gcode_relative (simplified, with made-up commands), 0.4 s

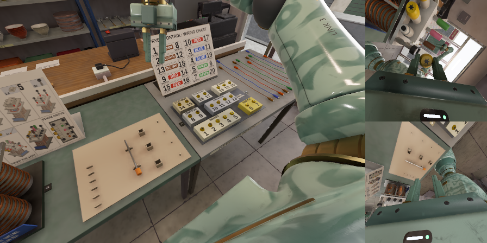R 532 -194 327, -28 27 -92, -70 -72 0, 30. L 437 474 287, 23 -94 -24, 35 -15 93, 32. Base. Camera 149 -41 519, 54 -35 -76, -54 -84 0

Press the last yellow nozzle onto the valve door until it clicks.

T2 G91 G1 X2.2 Y1.7 Z-73.4 A-5.8 B6.1 C5.4 S0.7
